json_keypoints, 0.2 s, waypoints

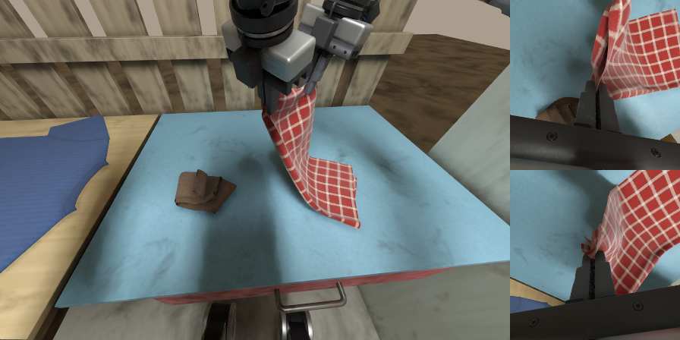R 519 -89 358, 4 22 -98, -64 -74 -19, 3. L 423 -6 360, 38 -10 -92, -64 -75 -19, 2. Base. Head 3 46. Camera 121 4 505, 69 4 -72, 5 -100 0
{"right": {"points": [513.5, -114.9, 475.0, 526.1, -80.3, 360.2, 511.4, -97.3, 355.8]}, "left": {"points": [376.9, 6.1, 470.5, 415.6, -13.9, 358.2, 429.8, 2.7, 362.3]}, "base": [0.0, 0.0, 0.000], "head": [0.053, 0.801]}

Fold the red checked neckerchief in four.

{"right": {"points": [493.9, -134.7, 524.7, 520.9, -98.6, 412.8, 502.1, -112.1, 406.5]}, "left": {"points": [389.5, 14.5, 519.2, 430.1, -8.6, 408.2, 446.3, 3.0, 413.6]}, "base": [0.0, 0.1, 0.000]}
